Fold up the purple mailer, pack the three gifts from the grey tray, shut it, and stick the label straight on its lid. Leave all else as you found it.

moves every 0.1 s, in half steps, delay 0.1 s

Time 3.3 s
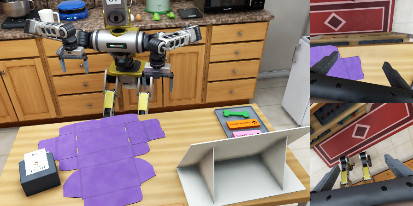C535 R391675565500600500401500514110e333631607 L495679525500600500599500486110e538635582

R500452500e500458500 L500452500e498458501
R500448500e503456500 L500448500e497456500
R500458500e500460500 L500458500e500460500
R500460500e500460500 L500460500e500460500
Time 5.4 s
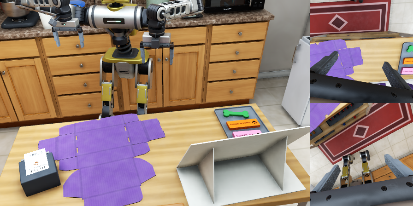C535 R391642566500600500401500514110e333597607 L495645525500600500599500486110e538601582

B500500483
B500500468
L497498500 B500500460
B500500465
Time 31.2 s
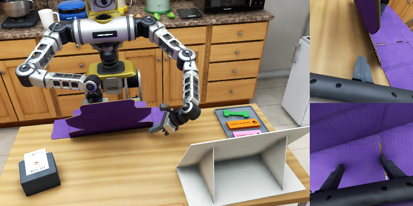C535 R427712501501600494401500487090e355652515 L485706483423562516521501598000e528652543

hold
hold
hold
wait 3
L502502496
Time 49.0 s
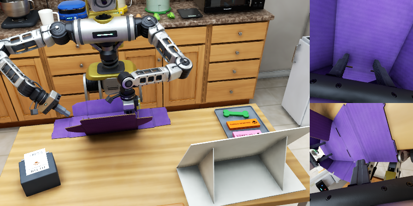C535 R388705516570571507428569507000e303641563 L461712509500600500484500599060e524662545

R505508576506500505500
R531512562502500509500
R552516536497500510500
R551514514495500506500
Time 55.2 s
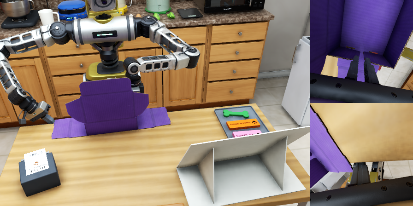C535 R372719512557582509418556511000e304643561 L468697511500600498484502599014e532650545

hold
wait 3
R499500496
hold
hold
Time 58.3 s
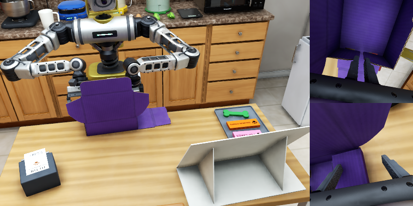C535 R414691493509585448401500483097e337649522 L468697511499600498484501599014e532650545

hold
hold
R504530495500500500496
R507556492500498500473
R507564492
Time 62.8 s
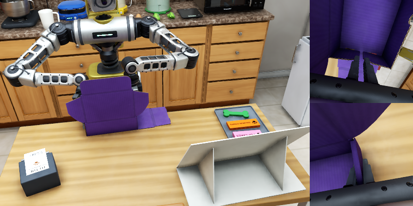C535 R414709492510585448402500482009e337656524 L468690512499600499486501599012e531648544

L525470514494524509500
L532490516493530510500
L536500518492534513500
L534502519492534513500
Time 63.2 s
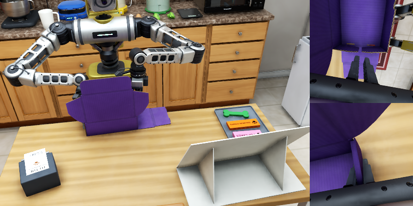C535 R414709492510585448402500482009e337656524 L474688515491599495505506600012e540646553

L534504519491534514500
L534504519490534513500
L536504521491534512503
L534504522492536513500
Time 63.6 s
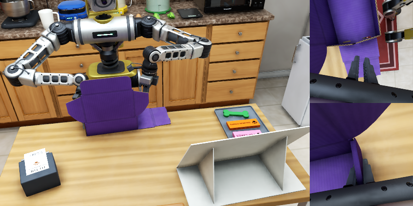C535 R414709492510585448402500482009e337656524 L481688519480598491530514594015e549646567

L534506519491536514495
L537508519490534513500
L537512519490534513500
L538518521488534514500
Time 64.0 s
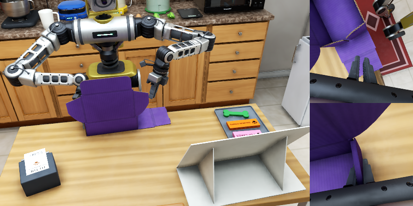C535 R414709492510585448402500482009e337656524 L489689524467594491551525582010e556644581

L540524520485534514500
L543534520484534512500
L544544519484532512496
L544550519482532513500
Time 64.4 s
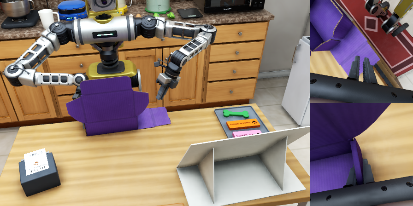C535 R414709492510585448402500482009e337656524 L498696528456589490566540564003e558640596

L547554519481532514495
L549558518480530513500
L545554516481528512500
L527534512488518507500
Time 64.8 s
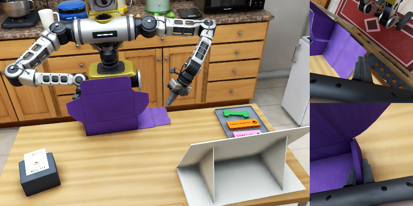C535 R414709492510585448402500482009e337656524 L508708532445583489573554542000e559638603

hold
hold
hold
L500500500500502500500
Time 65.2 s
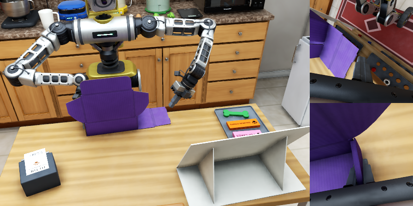C535 R414709492510585448402500482009e337656524 L509709533444582489573556539000e559637603

L499506498
L492530499
L484552499
L479548498
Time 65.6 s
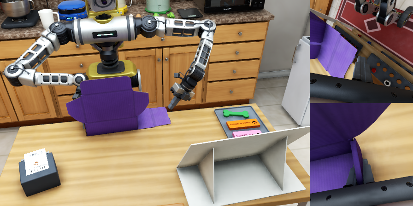C535 R414709492510585448402500482009e337656524 L508715533443582489573556538000e558640601

L476528495
L480508497502498499500
L486492498
L482460493
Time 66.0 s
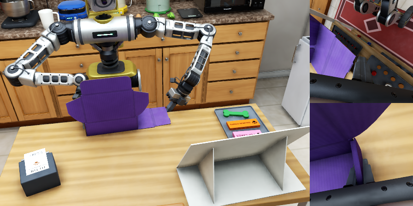C535 R414709492510585448402500482009e337656524 L504718532444582489573556539000e558643599

L476430491498500501500
L466416488496498501500
L456416485492498499500
L451422482489498498500
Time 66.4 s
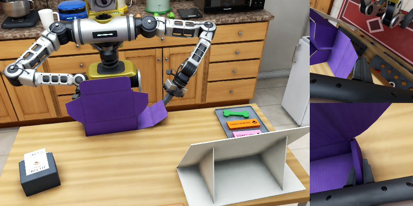C535 R414709492509585448402499482009e337656524 L497702530445582486573556538000e559639600

L446428481486498498520
L438434481484500495500
L435444484483504488532
L438464484483510480500e494518439
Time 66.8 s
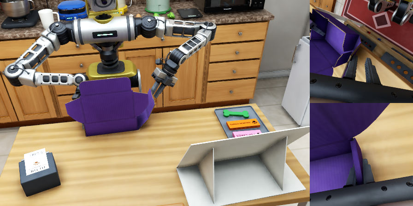C535 R414709492509585448402500483009e337656524 L483686526450583476578555529041e558640595

L446482485485514476519
L452494486487514472500
R503504500 L456500485487512470517
L463506481489508468500
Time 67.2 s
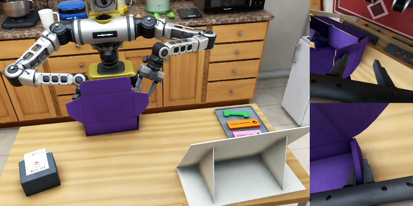C535 R414709492509585448402500482009e337656524 L474685523464589472589541517077e554645577

L466510475490504467512
L473516468489498466500
L481518459486494468504
L494520449483494470500
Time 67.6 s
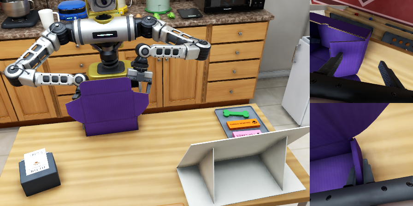C535 R414709492509585448402500482009e338656524 L468688515489592462597518515092e543649558

L505518441481492472504
L510518437478492471500
L510516440478494474500
L507510462485496484500
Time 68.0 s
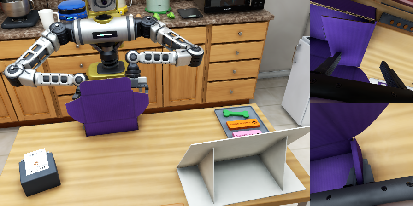C535 R414709492509585448402500483009e338656524 L469691503508585448598501518096e535650549

hold
L502502499
hold
L499506498502500499496
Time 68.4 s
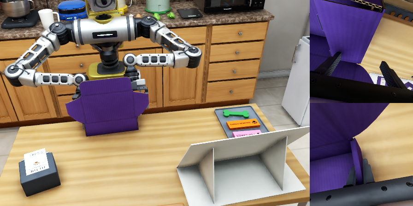C535 R414709492509585448402500483009e338656524 L470691503509584447598500518096e534650548

L499528496
L501552494500502500477
L502562496
L503560498502500499475
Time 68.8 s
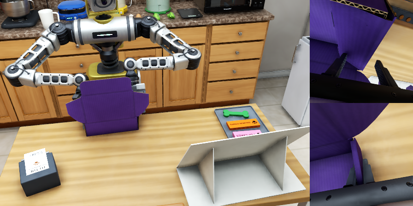C535 R415709492509585448402500482009e338657524 L469702502508585447599501517056e534654549

L502544499
L502526499
hold
L500506500
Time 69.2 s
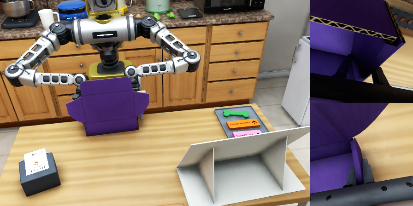C535 R415709492509585448402500482009e338657524 L469706502509585448599500517045e534657550

hold
L502502499500500500473
hold
hold
hold
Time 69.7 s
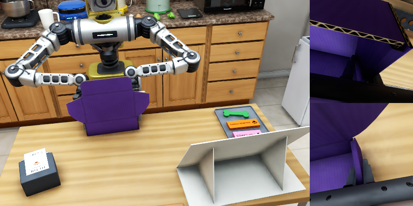C535 R415709492510585448402500482009e338657524 L469706502507585447599502517023e534657551

L504502499499500496490
L504500499499500496490
L500500500502500496492
L500500500502500496492
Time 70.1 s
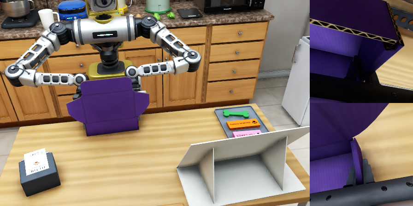C535 R415709492509585448402500482009e338657524 L470706502508584447598502517013e534657551

L496504498
L496512498
L496520498
L496532498
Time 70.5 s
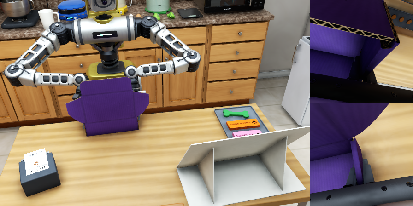C535 R415709492509585448402500482009e338656524 L470706502510585447598500517009e534657550

L497542500
L497550500
L497546500501500502503
L497544500501500502497
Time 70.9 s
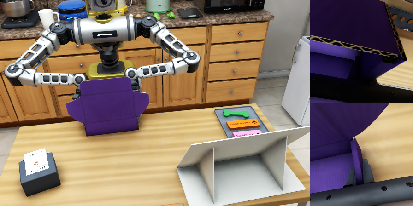C535 R414709492509585448402500483009e338656524 L470709501510584447598500517010e534658551

L497542500501500502496
L499538498
hold
hold
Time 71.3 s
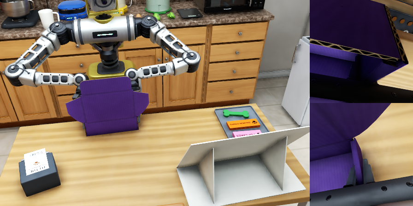C535 R414709492509585448402500483009e338657524 L470709502509585448598500517010e534658551

hold
R502502499 L499518498497500500520
R502502499500500500500 L500496503
L496464518
L492434536
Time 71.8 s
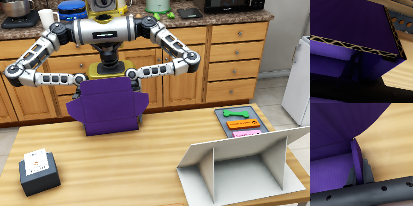C535 R414709492509585448402500483009e338657524 L470708503509586450599500517030e534657550

L491422544
L494424545
L502432539501498502503
R500498497 L514440532504492505509
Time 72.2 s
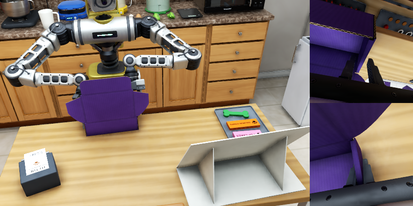C535 R414709492509585448402500483009e338657524 L468692512509585448599501517031e535651549

R500482497 L538452521509484508500
R500466500 L560462513511478512507
R501472502 L569466508512474513500
L570466507514472515507
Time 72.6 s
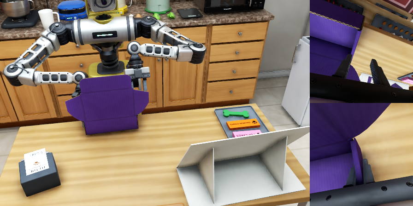C535 R415704492509585448402500483009e338654523 L478682517509589454595506530046e544645557

L572464506514472515500
L573464507514472515507
L572464509514472515500
L566468508514474515500
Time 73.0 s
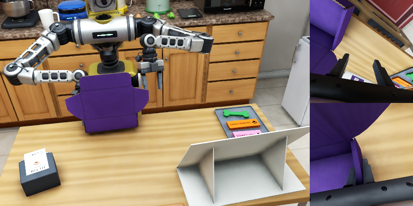C535 R414704492509585448402500483009e338654523 L493674518507594466586512550060e552640571

L541480504507484510500
hold
hold
hold
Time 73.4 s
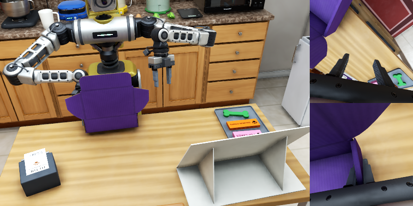C535 R414704492509585448402500483009e338654523 L500670519504595470579515559060e554638575

hold
hold
R501500502
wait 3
B504500500
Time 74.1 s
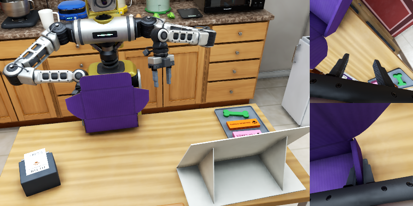C535 R415704492509585448402500483009e338654523 L500670519505595470580514559060e554638575

B516500500
B529500500
B534500500
B527500500
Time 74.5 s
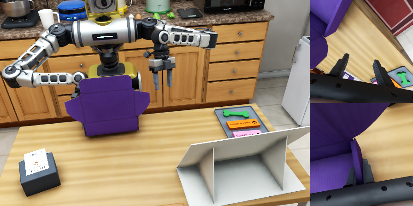C535 R416704480509585448401500483009e339654513 L502670507505595471580514559060e556638565

R500498503499500498500
hold
hold
hold
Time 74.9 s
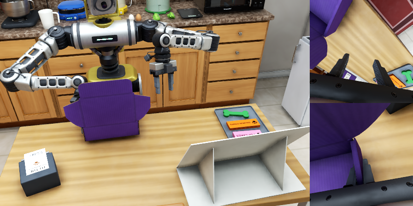C535 R416704479509585447402500483009e339654511 L502670506505595470580514559060e556638562

hold
hold
R504504479500502500500 L539504485500486500500
R510510457 L582510469502472499503
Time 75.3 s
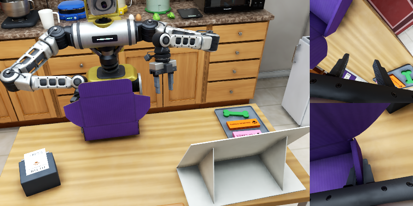C535 R417705478509585448401500483009e340655510 L505670505506595471577514562060e557638564

R512512453502504499500 L601514464502468499500
R511514462 L596514465502468499500
R507516472499502498500 L595512466500468497500
R504518479 L596512465500466497503
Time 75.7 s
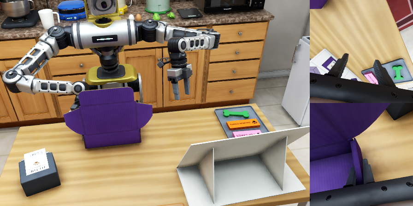C535 R419708469508585448401500486009e343655509 L529674496514596475558512581066e558638569

L596512465500466500500
R500504497500500500521 L595512466500468500500
L595512466500468497500
R500498503 L595512463500468497503
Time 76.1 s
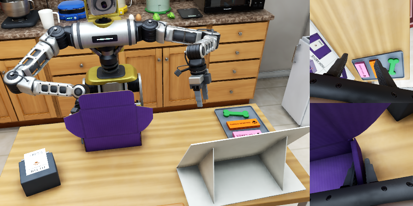C535 R419709468508585448401500485030e344656509 L547676489520596479539512591066e558639568

R496474518 L595512463500468497500
R494446535 L593510465500468497500
R494430542 L593510465499466498500
R494430542 L593512465499466498500
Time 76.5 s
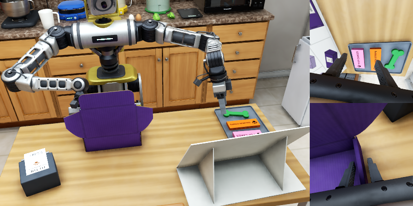C535 R418699474508585447401500485030e342652508 L568679482525596486515511598069e555640560

R492436539 L592512466500468497500
R487444532 L583514467500472497503
R473456518 L558526477500480497500
R456468505 L534534485499488498500
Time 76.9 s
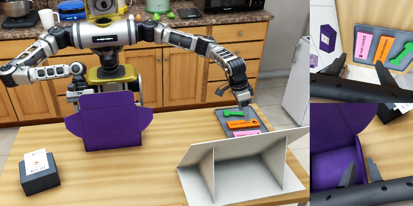C535 R415687481508585447401500485030e339646509 L585683476528596492494510599072e549640549

R438472494 L514524492
R430476490
R452484493
R483494498
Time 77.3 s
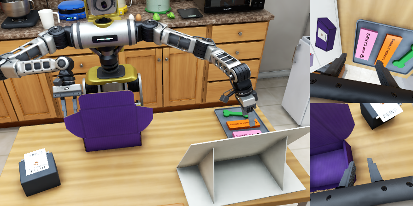C535 R402682479508585448401500485030e327642517 L587686475528596492492511599072e548641547

R499500498
hold
L502506499500500500497
L508538501
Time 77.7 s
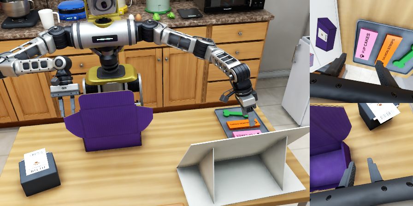C535 R402682479508585448401500485030e327642517 L587688475528596492492511599069e548641547

L517572502
L517582502
L510576503
L504564502
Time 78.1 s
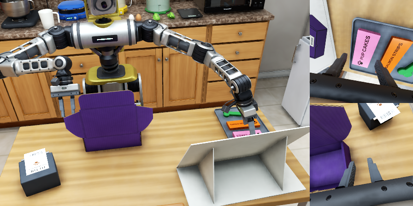C535 R402682479508585448401500486030e327642517 L590703475528596492492510599069e546646546

L503550500
L500528500
hold
hold
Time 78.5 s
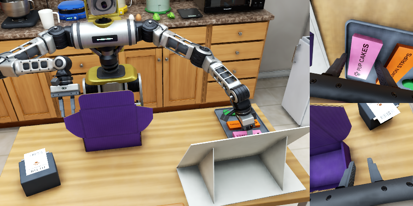C535 R402682479508585448401500486030e327642517 L590710475528596492492510599069e545649545

L500498500500500500497
hold
L500500500500500500497
L500500500500500500497
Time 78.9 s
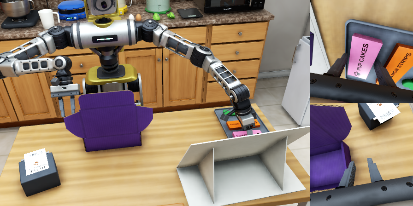C535 R402682479508585448401500486030e327642517 L590710475528596492492510599064e545649545

L500500500500500500497
L500500500500500500497
L500500500500500500497
L500500500500500500497
